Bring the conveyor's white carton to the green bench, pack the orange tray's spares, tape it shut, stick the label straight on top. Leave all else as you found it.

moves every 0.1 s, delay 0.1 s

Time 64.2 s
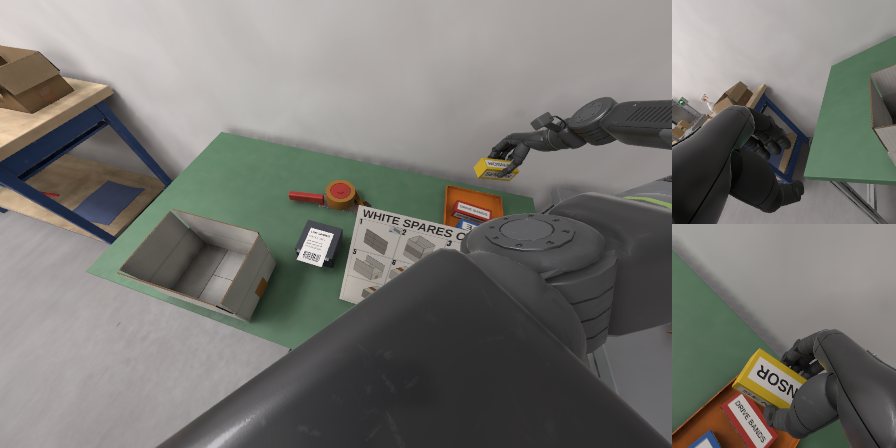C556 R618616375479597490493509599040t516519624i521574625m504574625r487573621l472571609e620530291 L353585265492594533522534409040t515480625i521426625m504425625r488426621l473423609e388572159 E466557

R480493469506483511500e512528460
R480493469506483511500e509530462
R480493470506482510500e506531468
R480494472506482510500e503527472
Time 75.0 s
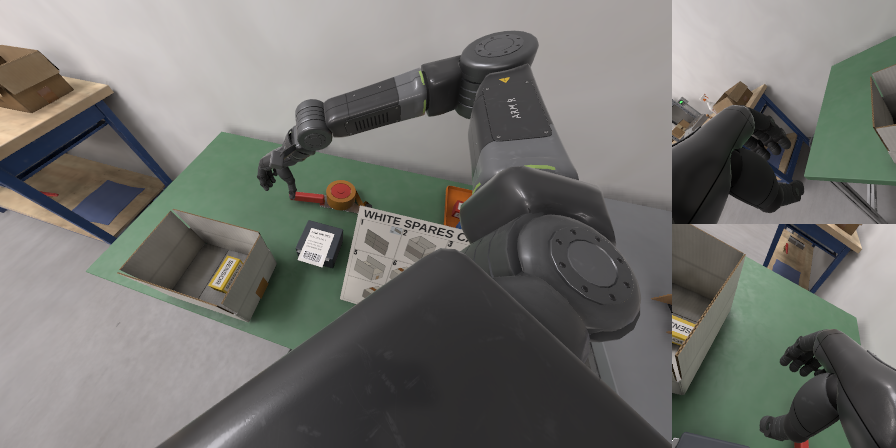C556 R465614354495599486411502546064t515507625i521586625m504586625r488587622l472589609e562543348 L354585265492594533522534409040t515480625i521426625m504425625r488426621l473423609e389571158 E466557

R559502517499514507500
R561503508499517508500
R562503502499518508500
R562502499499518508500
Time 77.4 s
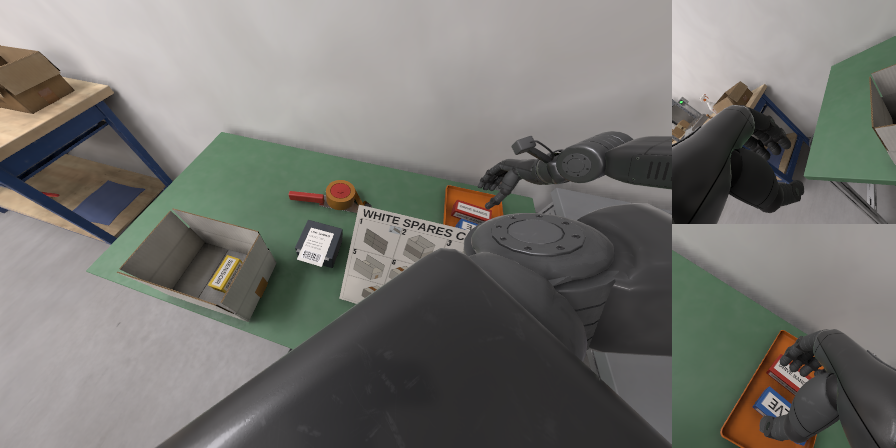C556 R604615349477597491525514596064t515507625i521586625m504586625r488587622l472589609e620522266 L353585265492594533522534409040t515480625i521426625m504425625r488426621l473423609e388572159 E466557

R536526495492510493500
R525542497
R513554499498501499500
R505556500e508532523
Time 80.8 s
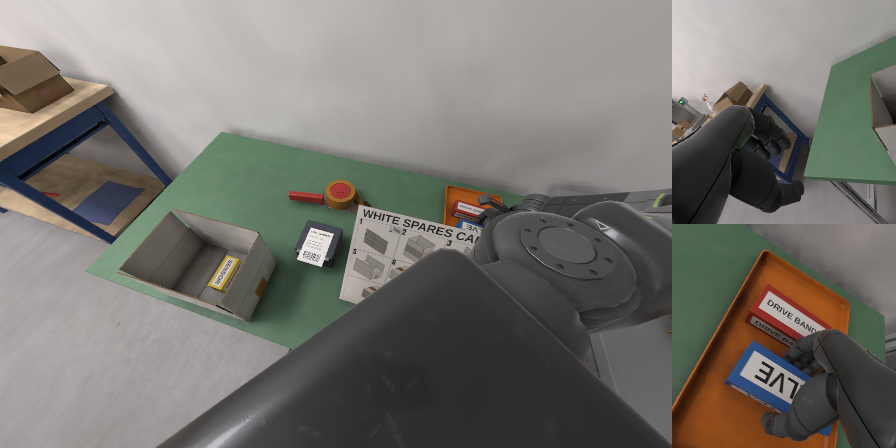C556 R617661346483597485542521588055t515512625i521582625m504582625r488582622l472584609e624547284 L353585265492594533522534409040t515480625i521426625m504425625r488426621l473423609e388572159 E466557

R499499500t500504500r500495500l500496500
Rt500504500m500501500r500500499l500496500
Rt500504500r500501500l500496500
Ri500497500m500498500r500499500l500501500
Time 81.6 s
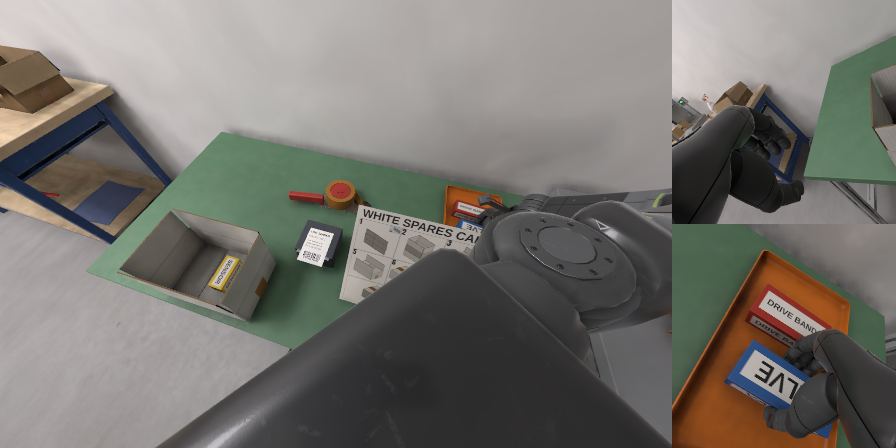C556 R617661346483597485542521588047t515519624i521581625m504581625r488580622l473580610e624547284 L353585265492594533522534409040t515480625i521426625m504425625r488426621l473423609e388572159 E466557

R499497501l500497500
R499488501r500497500
R499475501i500489499
R499461500t500519496
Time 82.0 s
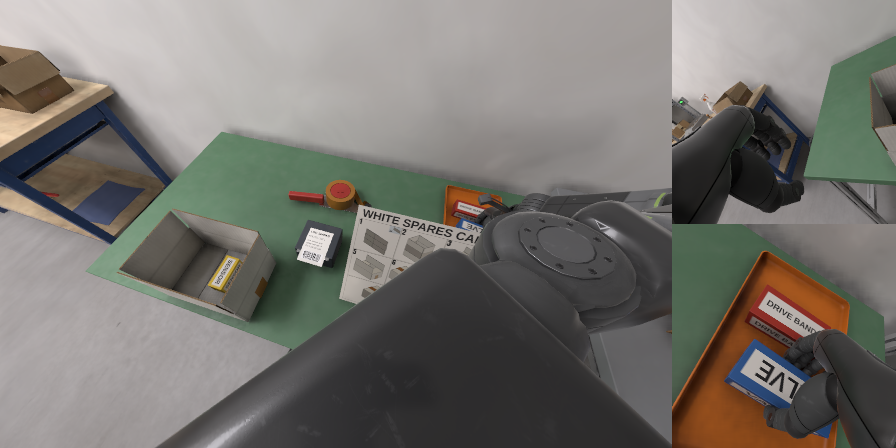C556 R617659346483597485542521588046t516519624i521580625m504580625r488579621l473577610e624546284 L353585265492594533522534409040t515480625i521426625m504425625r488426621l473423609e388572159 E466557

R499450500e499467481
R499443500e496462481
R498439501e494461479
R494439502e492462480
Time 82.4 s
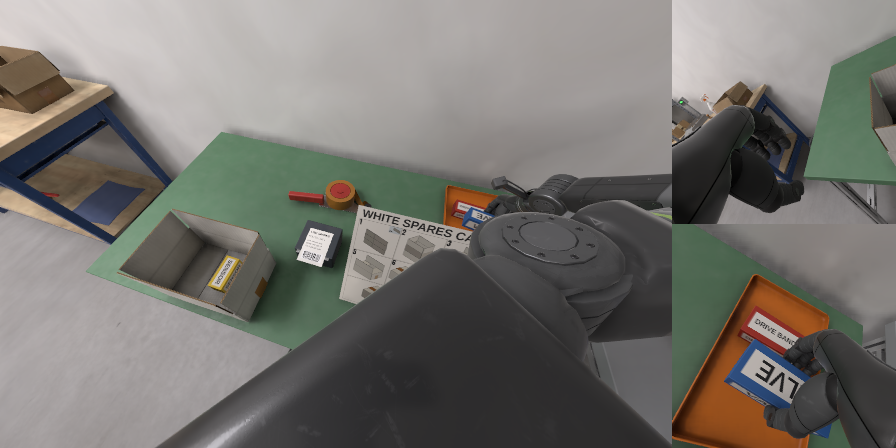C556 R617642346483597485542521588046t516519624i521580625m504580625r488579622l473577610e623534277 L353585265492594533522534409040t515480625i521426625m504425625r488426621l473423609e388572159 E466557

R486442504500499500500
R471455508500492500500
R456470511499485500500
R444484514499481499500
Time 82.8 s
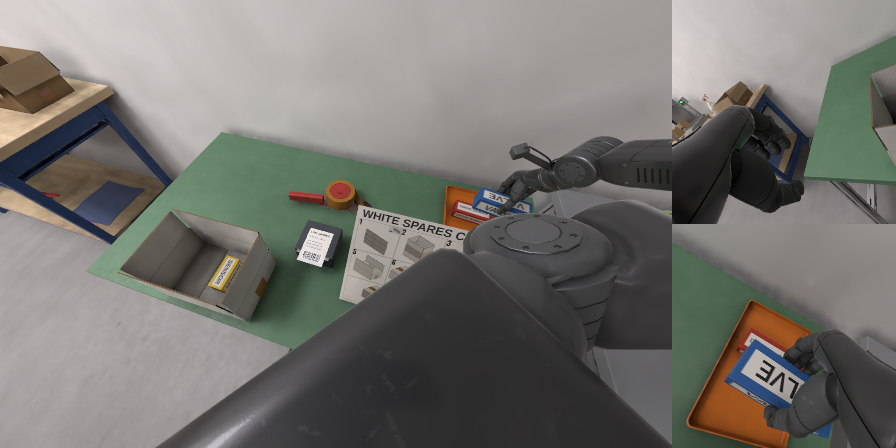C556 R612621348484598485539520590046t515519624i521580625m504580625r487579622l473577610e620522271 L353585265492594533522534409040t515480625i521426625m504425625r488426621l473423609e388572159 E466557

R440491516499481499500
R438494516500481499500
R439495516500481499500
R438495515500481499500e500519532
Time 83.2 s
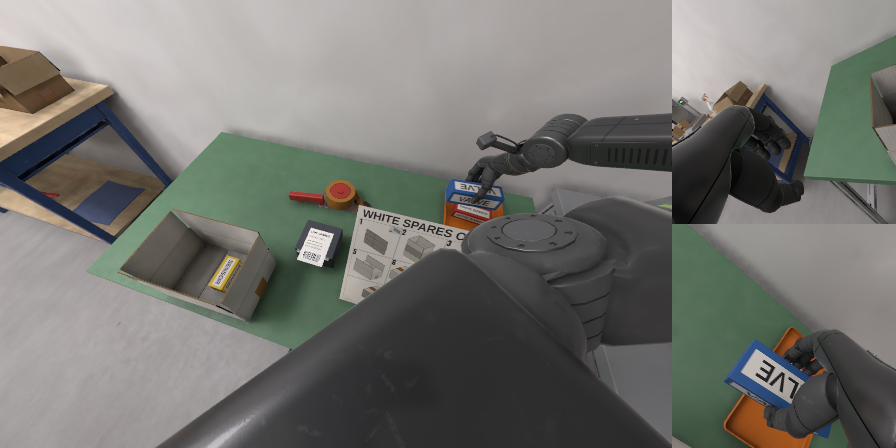C556 R587616354491598480512521597046t515519624i521580625m504580625r487579622l473577610e620524281 L353585265492594533522534409040t515480625i521426625m504425625r488426622l473423609e388572158 E466557

R439494515499481499500
R438494514499481500500
R438494512499481500500
R437495509500481500500
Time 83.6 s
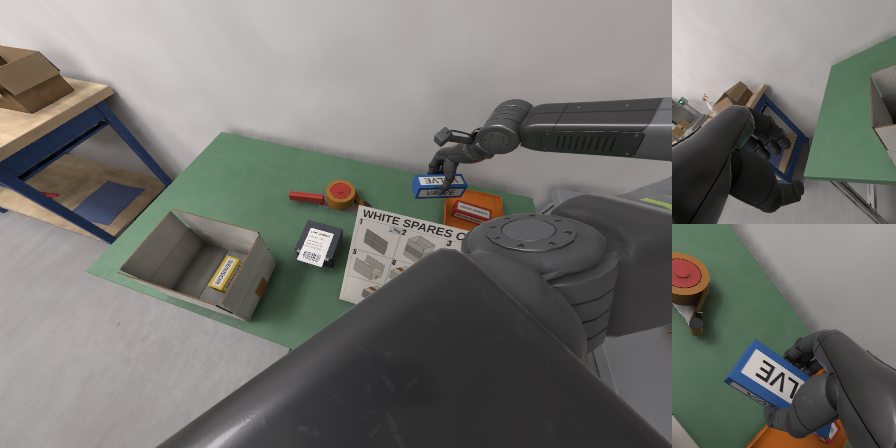C556 R567614358497597478490522597046t515519624i521580625m504580625r487579622l473577610e620531292 L353585265492594533522534409040t515480625i521426625m504425625r488426621l473423609e388572158 E466557

R438494505500481500500
R437494500499481501500
R438494496498481503500
R439495491498480505500
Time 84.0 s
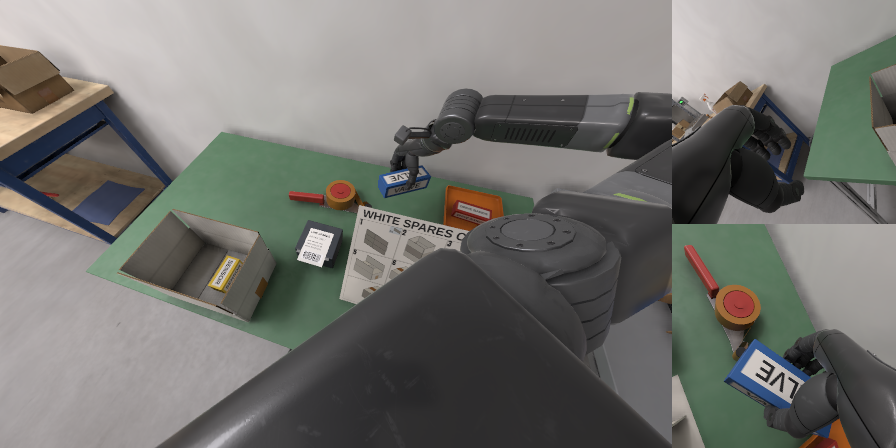C556 R543613360503597477466523591046t515519624i521580625m504580625r487579622l473577610e615542308 L353585265492594533522534409040t515480625i521426625m504425625r488426621l473423609e388572158 E466557

R440495487498480505500
R440495484498480505500
R440495484497480505500
R440495484497480505500e462528534
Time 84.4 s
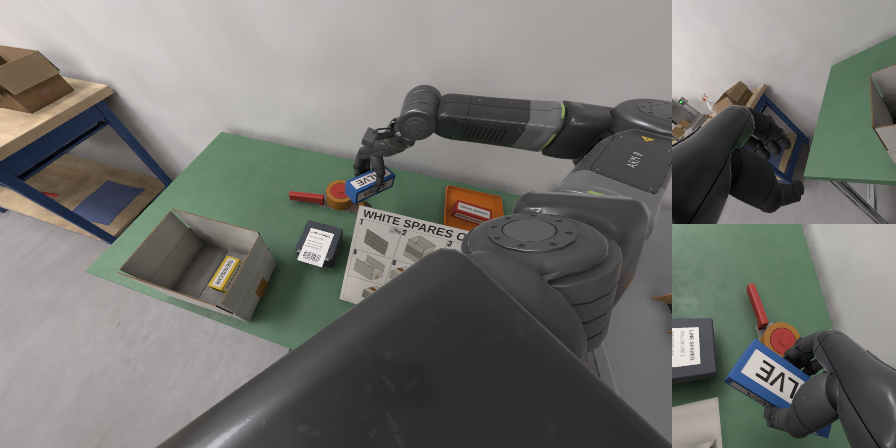C556 R516611355504597474439522576046t515519624i521580625m504580625r487579622l473577610e603557325 L353585265492594533522534409040t515480625i521426625m504425625r488426621l473423609e388572158 E466557

R440495484497481505500e460526532
R441495484498481505500e456523530
R440495483498481505500e452522528
R441494483498481505500t499519496r501497500
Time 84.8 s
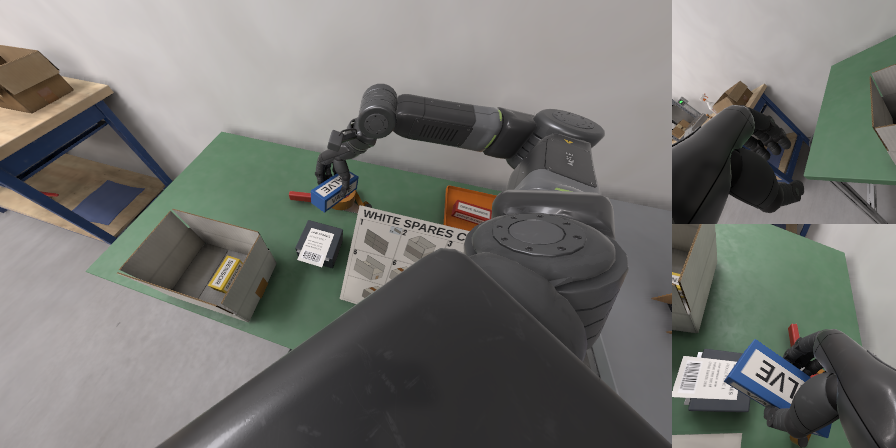C556 R496610349505596472422521559046t515519624i521580625m504580625r487579622l473577610e591564334 L354585265492594533522534409040t515480625i521426625m504425625r488426621l473423609e388572158 E466557

R440494483498481505500
R441495483498480505500
R442496483498481505500
R442496481499487503500
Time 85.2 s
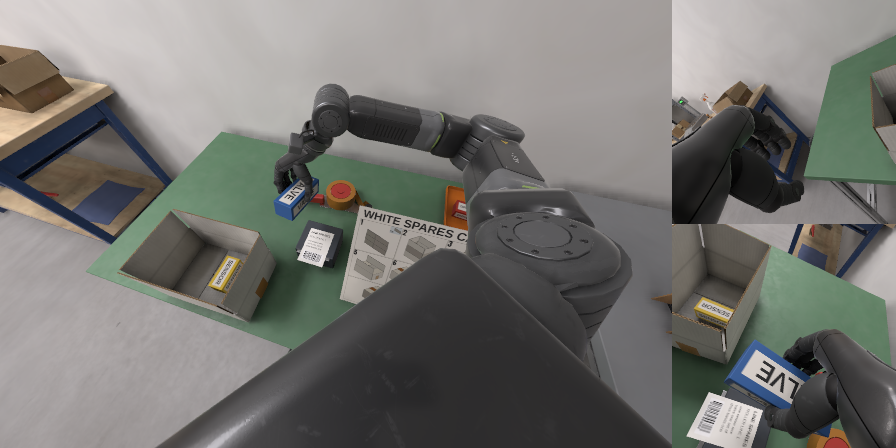C556 R470608341507595470407516532046t514519624i521580625m504580625r488579622l473577610e564573344 L354586265492594533522534409040t515480625i521426625m504425625r488426621l473423609e389572158 E466557

R442496480502493501500
R442495479504498499500e437498506
R443495479505500498500e436494502
R443495478505501497500e435492497
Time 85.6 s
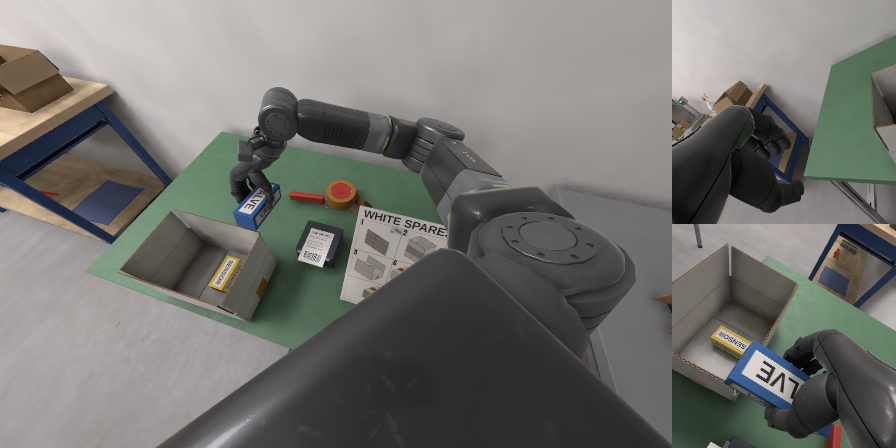C556 R450607334509596473404516523046t514519624i521580625m504580625r488579622l473577610e546574346 L354586265492594533522534409040t515480625i521426625m504425625r488426621l473423609e389572158 E466557

R443496478505501498500e436492492
R443496478505501498500t501519496r500496499
R444497478505501498500
R443496477505501498500
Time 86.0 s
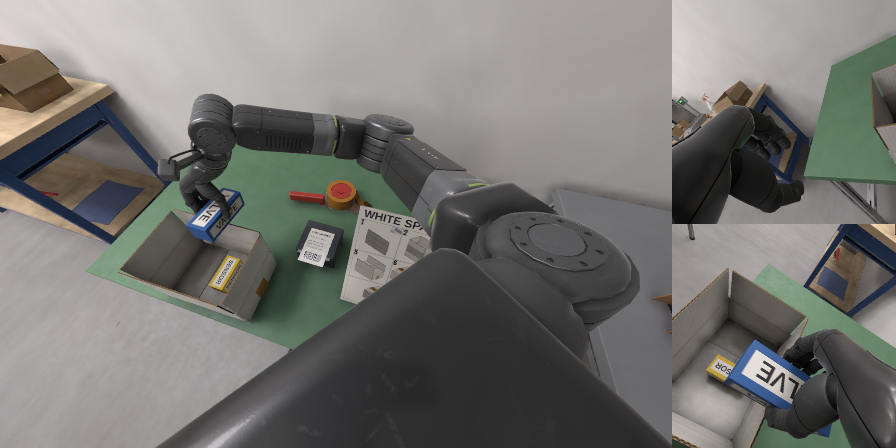C556 R428606326513597478405518525046t514519624i521580625m504580625r488579622l473577610e521571344 L354586265492594533522534409040t515480625i521426625m504425625r488426621l473423609e389572158 E466557

R445496478505500498500
R452496481504500498500
R463497485503500499500e460483476
R480497492502501500500e477487486
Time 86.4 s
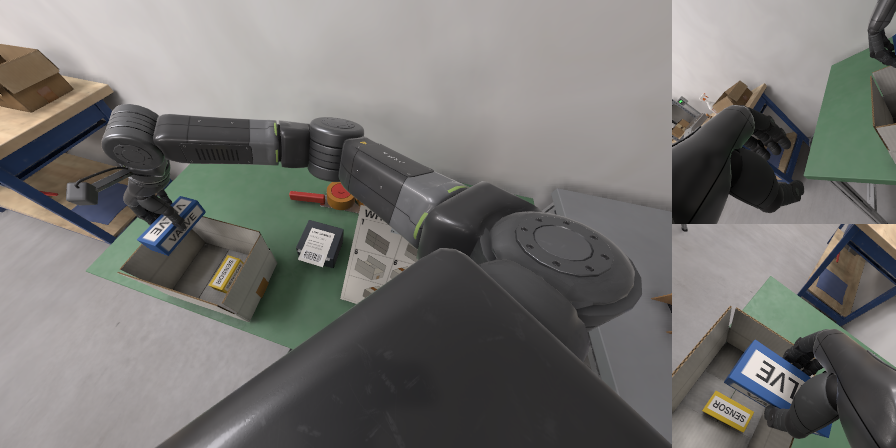C556 R406606318517597484406521526046t515519624i521580625m504580625r488579621l473577610e498567334 L354586265492594533522534409040t515480625i521426625m504425625r488426621l473423609e389572158 E466557

R493497498e492491495
hold
hold
hold
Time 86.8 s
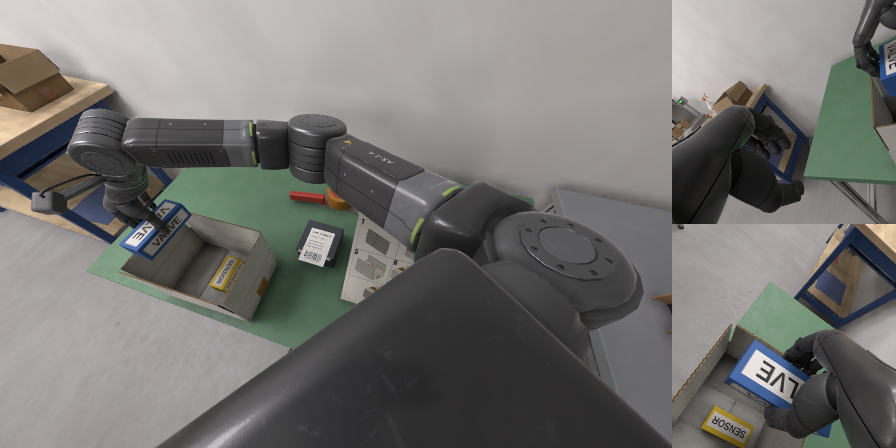C556 R401605316517597485406521527046t515519624i521580625m504580625r488579621l473577610e493563331 L354585265492594533522534409040t515480625i521426625m504425625r488426621l473423609e389572158 E466557

hold
hold
R503498499
Rt502519496m501494499r500497500
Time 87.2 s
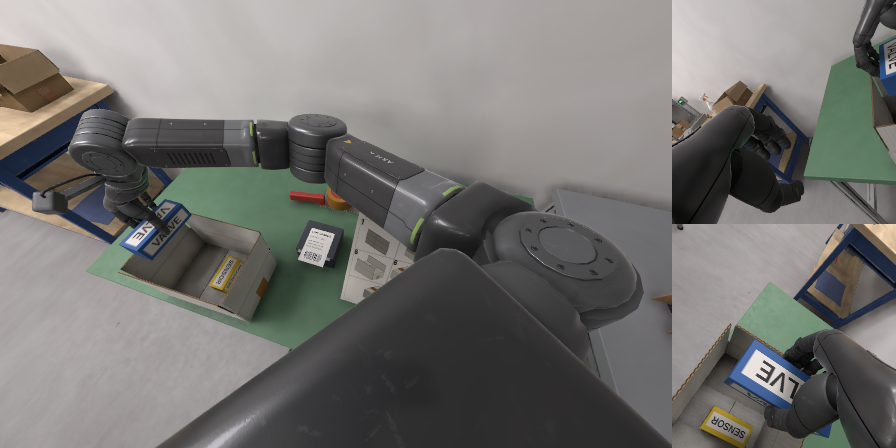C556 R400606316517597485406520527046t515519624i521580625m504580625r488579621l473577610e493563331 L354586265492594533522534409040t515480625i521426625m504425625r488426622l473423609e389572158 E466557

hold
hold
hold
R503511498500498500500e501499501
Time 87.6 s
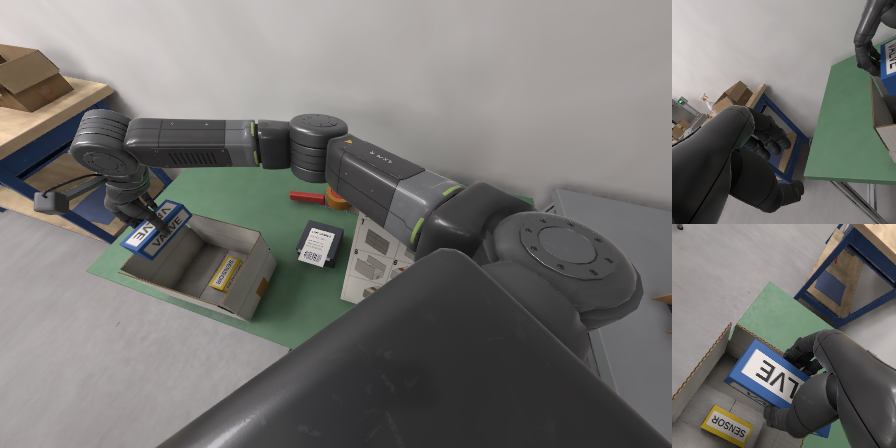C556 R401606316517597485406520527046t516519624i521580625m504580625r488579622l473577610e493563331 L354586265492594533522534409040t515480625i521426625m504425625r488426621l473423609e389572158 E466557

R504526497500497500500e502504501
R505540498e503514499
R504546499500499500500e502523495
R503549500e501525493
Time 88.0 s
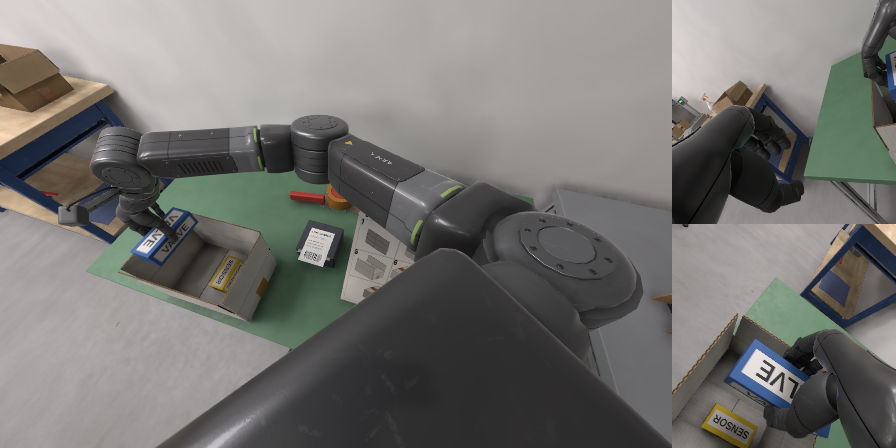C556 R402614316518597486405521525046t516519624i521580625m504580625r488579622l473577610e494565331 L354586265492594533522534409040t515480625i521426625m504425625r488426621l473423609e389572158 E466557

R502549499e499525491
R501548499e498524489
R501548499e498524487
R502548500e497523486
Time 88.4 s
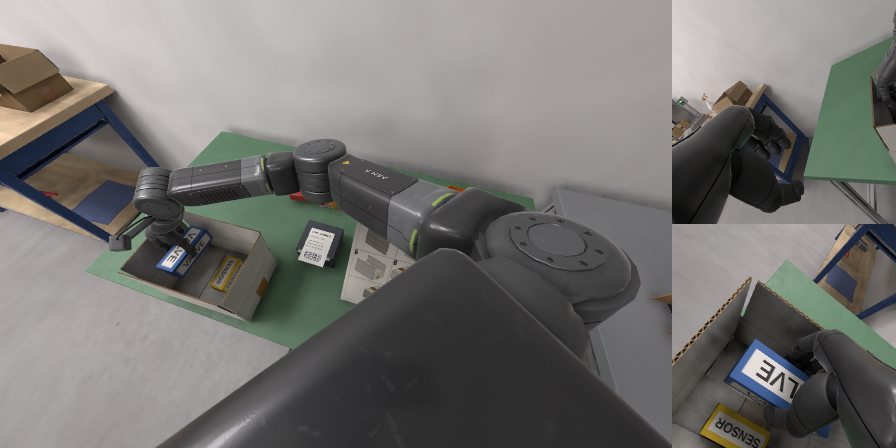C556 R402637315518597486405521524046t516519624i521580625m504580625r488579622l473577610e495578327 L354586265492594533522534409040t515480625i521426625m504425625r488426621l473423609e389572158 E466557

R502547500e496522485
R501538500
R501528499
R501516500
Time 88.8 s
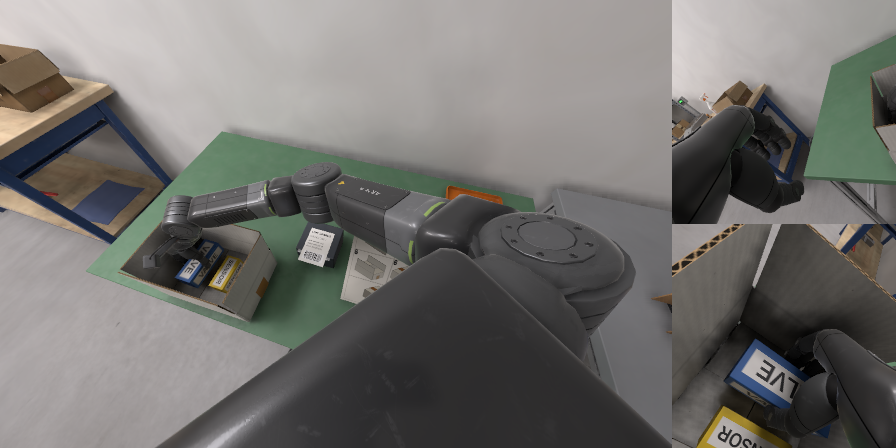C556 R402653315518597486405521524046t516519624i521580625m504580625r488579622l473577610e494584323 L354586265492594533522534409040t515480625i521426625m504425625r488426621l473423609e389572158 E466557

R502511499
R501504500
hold
hold
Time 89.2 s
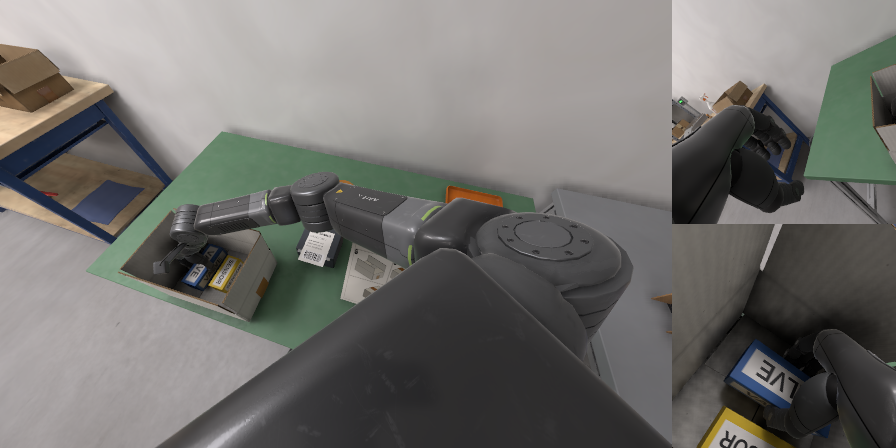C556 R402659315518597486405521524046t516519624i521580625m504580625r488579622l473577610e493587320 L354585265492594533522534409040t515480625i521426625m504425625r488426621l473423609e389572158 E466557

hold
hold
R502500500t500514497i500492499m500495499
R501499500t500505500i500497500m500498500r500499500
R502489500t500499500i500501500m500501500r500501500l500501500
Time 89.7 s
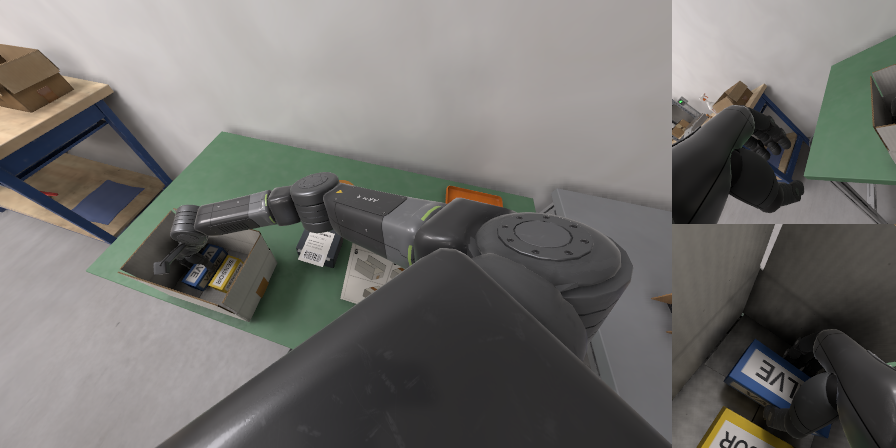C556 R402659315518597486405521524047t516518624i521580625m504580625r488579622l473577610e493587320 L354585265492594533522534409040t515480625i521426625m504425625r488426621l473423609e389572158 E466557

R501475500t500499500i500502500m500502500r500502500l500502500
R501460500t500499500i500502500m500502500r500502500l500503500
R501450500t500498500i500503500m500503500r500503500l500503500e502476516
R501442500500499500500t500491500i500507500m500507500r500507500l500509500e501472516
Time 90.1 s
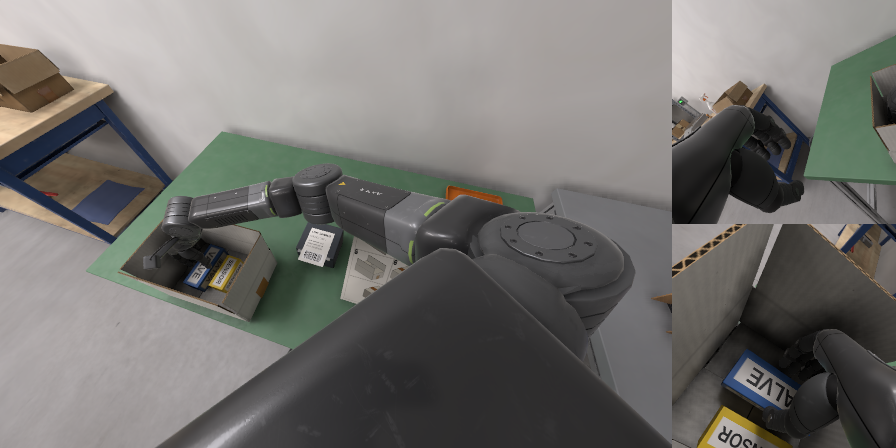C556 R402649315517598486405520524050t516517624i521582625m504582625r488581622l473579610e494584323 L354585265492594533522534409040t515480625i521426625m504425625r488426621l473423609e389572158 E466557

R502439500t500489500i500507500m500507500r500508500e500469515
R502436500i500504500m500504500l501505500
R506438502500501499500t499495500l500503499
R516442507500504499500i500499500l500503499
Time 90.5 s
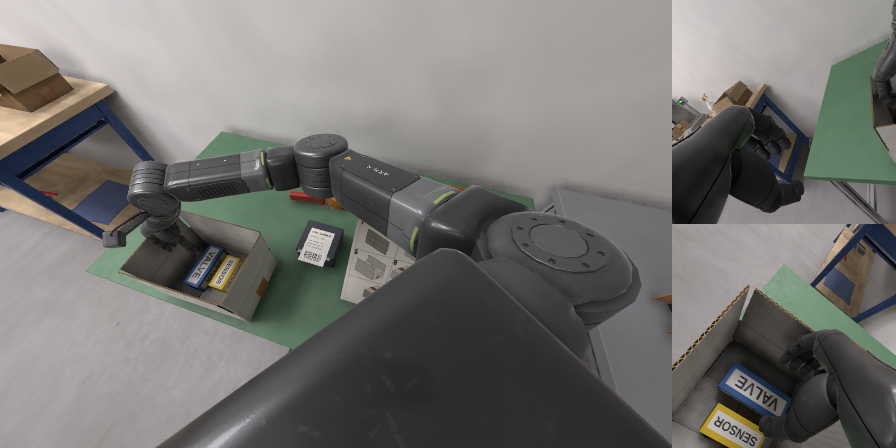C556 R402625316517598487405520524067t516507624i521589625m504588625r488589622l473588609e495572330 L354585265492594533522534409040t515480625i521426625m504425625r488426621l473423609e389572158 E466557

R528449513500507498500
R541464520501512498500e530480524
R551477524501515497500e538485525
R557486527501517497500
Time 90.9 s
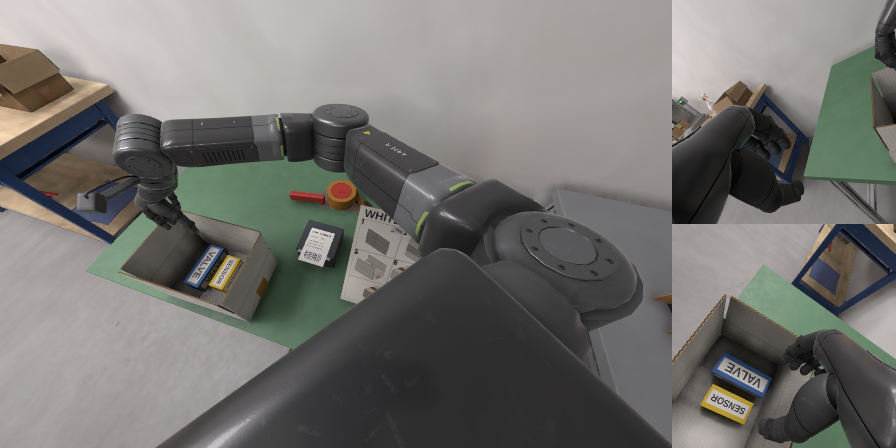C556 R414608321518597486409522535069t515505625i521588625m504588625r488589622l473589609e503563338 L354585265492594533522534409040t515480625i521426625m504425625r488426621l473423609e389572159 E466557

R558489527501517496500
R557490527501516496500
R557491527501516496500
R557491527501516496500e548492512
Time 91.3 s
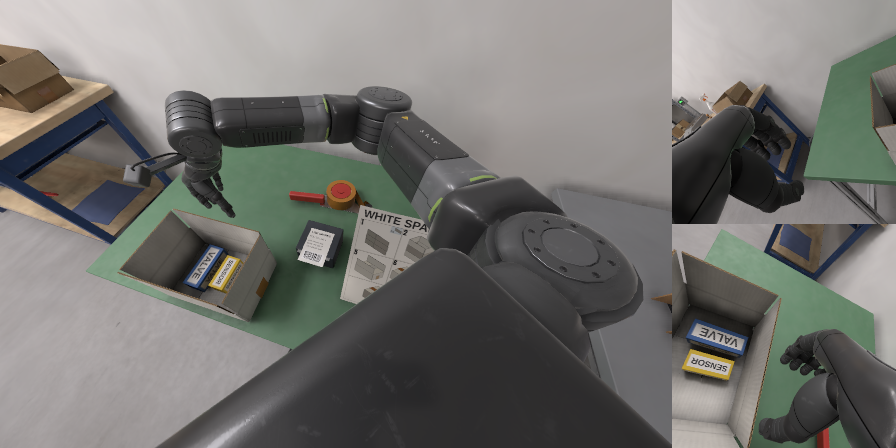C556 R435603331518597483420524555069t515505625i521588625m504588625r488589622l473589609e520560346 L354586265492594533522534409040t515480625i521426625m504425625r488426621l473423609e389572158 E466557

R557491527501517496500e547490509
R557492526501517496500e547491506
R559493525501516496500e550493503
R560495523501514497500
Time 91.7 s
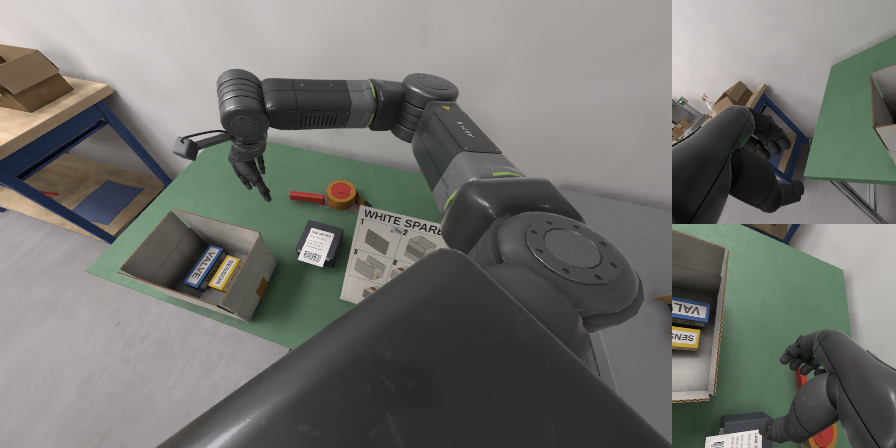C556 R460600343518596481438526573069t515505625i521588625m504588625r488589622l473589609e544556350 L354585265492594533522534409040t515480625i521426625m504425625r488426621l473423609e389572158 E466557

R561496520501513499500
R561499518501512500500
R562500516501512500500
R561501516501512499500
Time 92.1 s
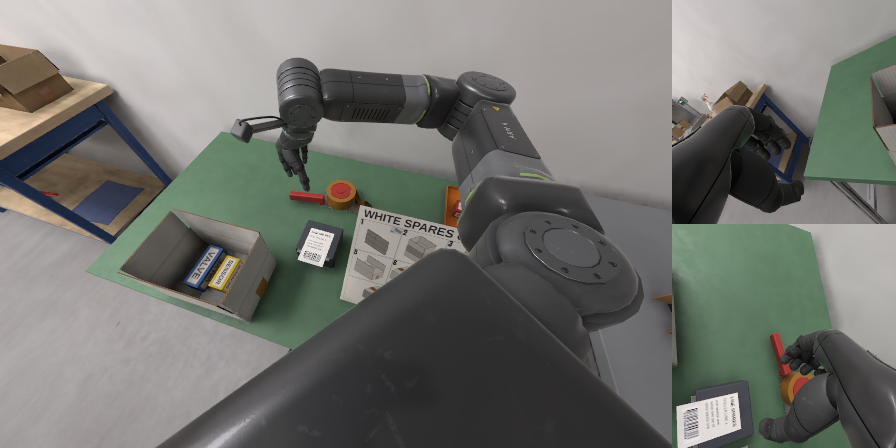C556 R483599350515597479451525584069t515505625i521588625m504588625r488589622l473589609e567556347 L354585265492594533522534409040t515480625i521426625m504425625r488426621l473423609e389572158 E466557

R561501516501511500500
R562501516501511500500
R562501515501511500500
R561500515501512499500
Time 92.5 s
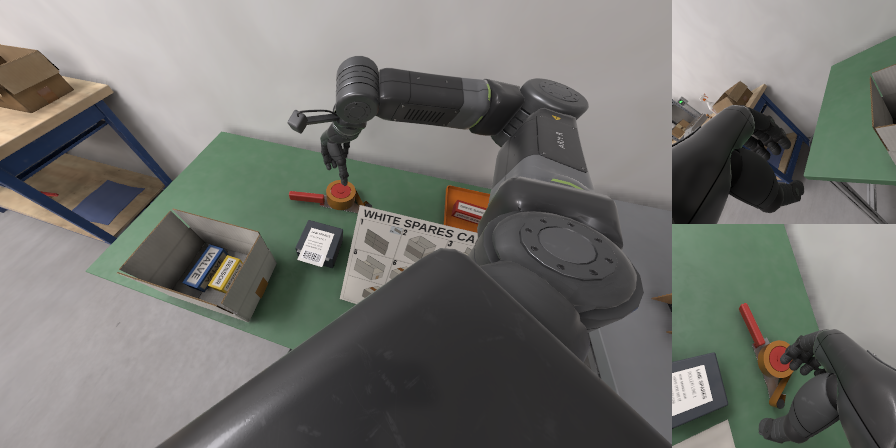C556 R507600356511597479465524591069t515505625i521588625m504588625r488589622l473589609e589555337 L354585265492594533522534409040t515480625i521426625m504425625r488426621l473423609e389572158 E466557

R561501515501511500500
R561501516501511500500
R561501516501511500500
R561500516502512500500
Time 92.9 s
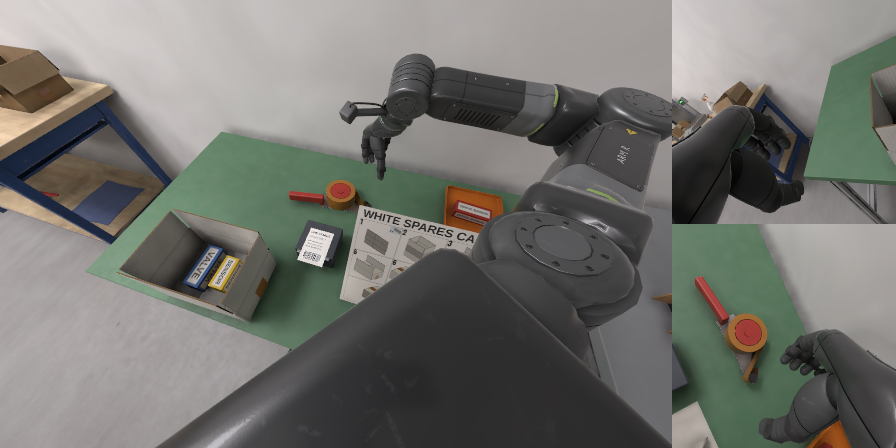C556 R527600361508597479477523595069t515505625i521588625m504588625r488589622l473589609e603552325 L353585265492594533522534409040t515480625i521426625m504425625r488426621l473423609e388572158 E466557

R561501516502512500500
R562502515501512500500e525491461
R561504513501512500500
R561506510501512501500
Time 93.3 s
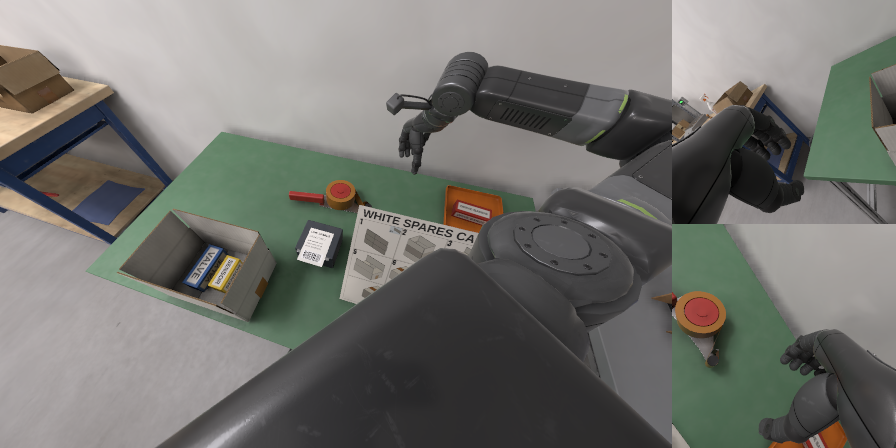C556 R551601367504598479492521598069t515505625i521588625m504588625r488589622l473589609e615547309 L353585265492594533522534409040t515480625i521426625m504425625r488426621l473423609e388572158 E466557

R562509507501513502500
R562510504501514502500
R562512502502514503500e511493463
R562513501502514503500e509496466
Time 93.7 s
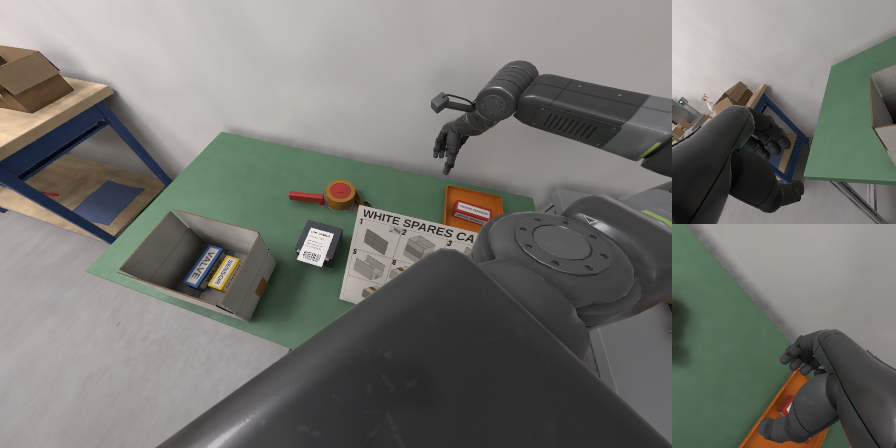C556 R578605369497598481511519597069t515505625i521588625m504588625r488589622l473589609e622543291 L353585265492594533522534409040t515480625i521426625m504425625r488426621l473423609e388572158 E466557

R561514500502513503500e507497469
R560513501502513502500e505499475
R561514501501514502500
R559518501501515503500
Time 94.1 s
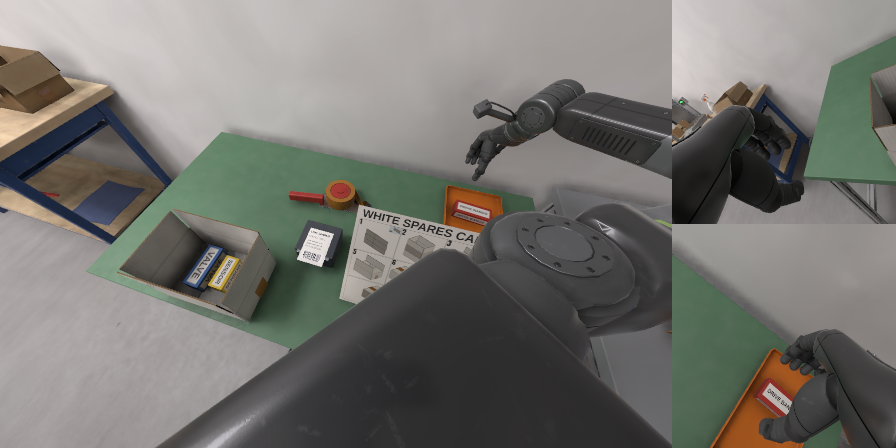C556 R602611370490598484528518594069t515505625i521588625m504588625r488589622l473589609e624543281 L353585265492594533522534409040t515480625i521426625m504425625r488426622l473423609e388572159 E466557

R555525500502514503500
R543537500502510502500
R529548500501505501500
R513557501500502500500e498512518
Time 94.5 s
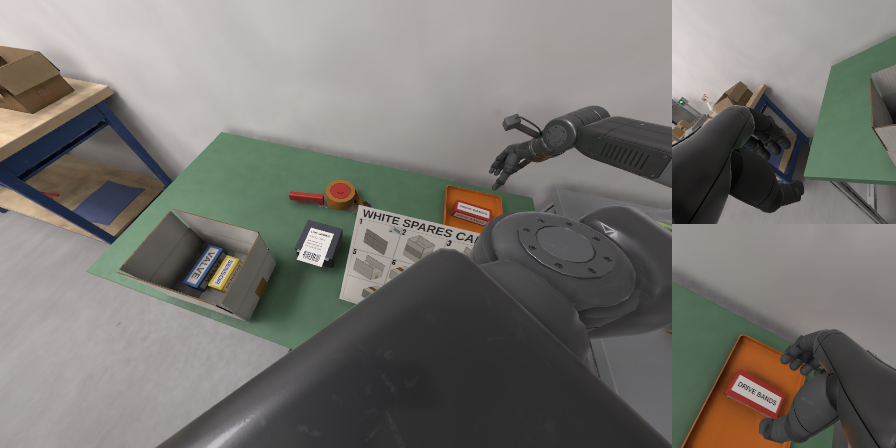C556 R618622370484598488540518590069t515505625i521588625m504588625r488589622l473589609e624543279 L353585265492594533522534409040t515480625i521426625m504425625r488426622l473423609e388572159 E466557

R504558501e497514521
R499552501
R499540501
R499523500
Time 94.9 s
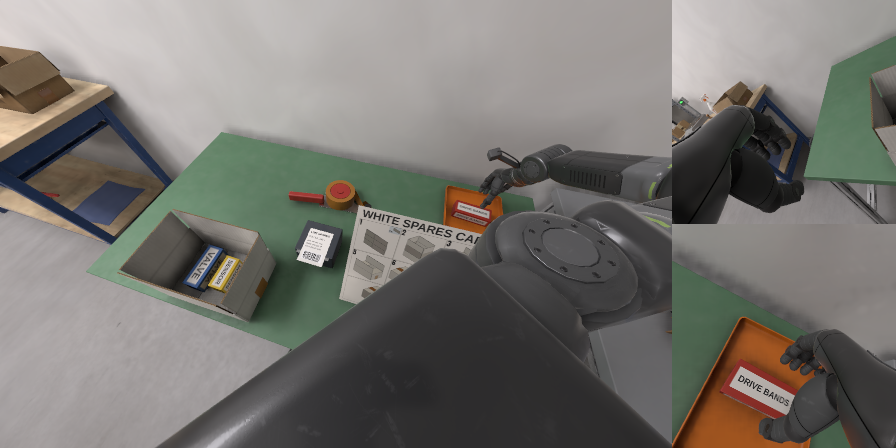C556 R621644369484598488541518589069t515505625i521588625m504588625r488589622l473589609e623548287 L353585265492594533522534409040t515480625i521426625m504425625r488426621l473423609e388572158 E466557

hold
R498500500
hold
hold
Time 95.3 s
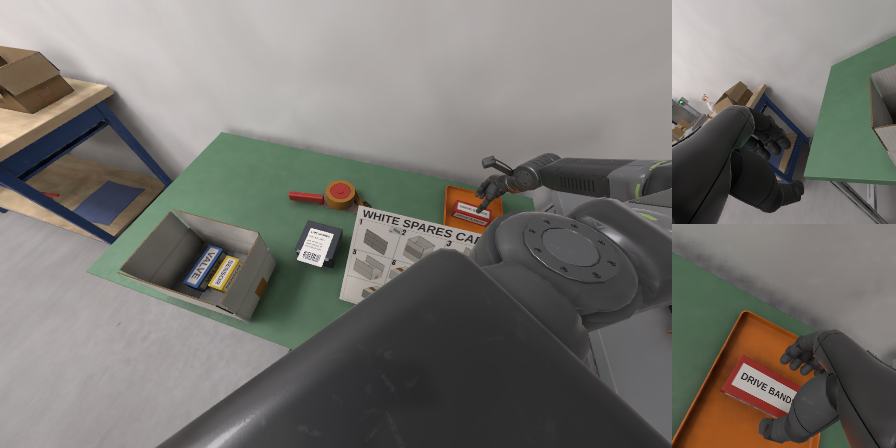C556 R621648369484598488541518589069t515505625i521588625m504588625r488589622l473589609e622549291 L353585265492594533522534409040t515480625i521426625m504425625r488426621l473423609e388572158 E466557

R499514501500498500500
R499527501500496500500
R499530501
R499523501e492502521
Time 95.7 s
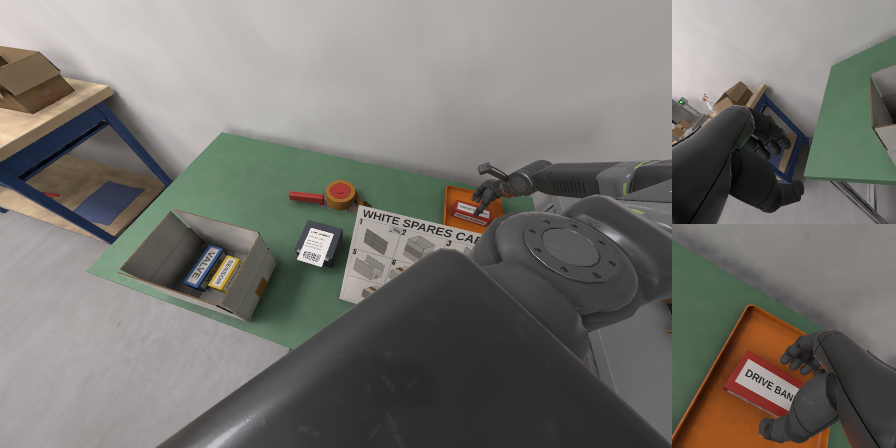C556 R620656370485598487538518591069t515505625i521588625m504588625r488589622l473589609e620550297 L353585265492594533522534409040t515480625i521426625m504425625r488426621l473423609e388572158 E466557

R499518500e492499520
R499516499e492499520
R500510500e494500513
Re498500506
